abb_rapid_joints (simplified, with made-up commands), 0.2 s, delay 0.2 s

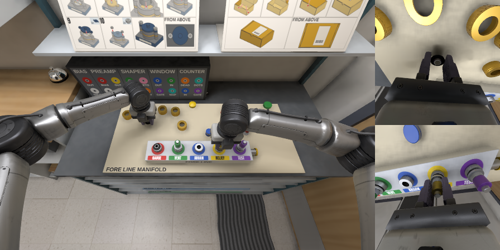R joints 80 37 -87 114 81 -90 77, 457 -126 98, 0 0 -100, 0 -100 0, 21. L joints 84 32 -99 83 86 -78 51, 594 181 44, 0 0 -100, 0 -100 0, 29. Torso joints 290. Base. Head 0 59. Camera 228 0 604, 52 0 -85, 0 -100 0
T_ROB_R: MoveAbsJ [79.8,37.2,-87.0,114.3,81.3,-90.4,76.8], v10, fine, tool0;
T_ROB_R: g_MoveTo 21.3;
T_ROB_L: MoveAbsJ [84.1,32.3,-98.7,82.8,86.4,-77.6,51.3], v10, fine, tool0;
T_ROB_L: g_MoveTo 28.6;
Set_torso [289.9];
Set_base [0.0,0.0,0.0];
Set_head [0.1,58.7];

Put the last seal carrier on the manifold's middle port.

T_ROB_R: MoveAbsJ [80.2,37.2,-86.7,114.4,81.8,-90.8,76.9], v30, fine, tool0;
T_ROB_R: g_MoveTo 36.8;
T_ROB_L: MoveAbsJ [87.7,29.3,-96.2,92.3,87.7,-82.8,63.2], v300, fine, tool0;
T_ROB_L: g_MoveTo 0.1;
Set_base [0.0,0.2,0.0];
Set_head [0.0,58.7];
